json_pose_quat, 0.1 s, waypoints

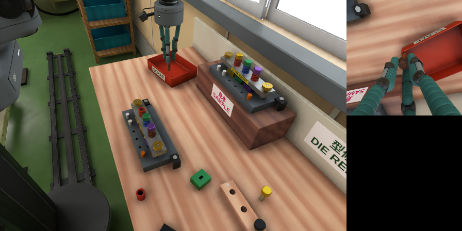R 625 136 146, -1 -1 -100, -48 88 0, 23. Base. Camera 336 -571 580, 28 65 -70, 92 -39 1
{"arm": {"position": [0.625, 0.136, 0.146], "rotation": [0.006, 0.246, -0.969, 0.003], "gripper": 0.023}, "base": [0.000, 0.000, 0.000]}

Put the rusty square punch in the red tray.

{"arm": {"position": [0.661, 0.174, 0.126], "rotation": [-0.004, 0.255, -0.967, 0.002], "gripper": 0.018}}
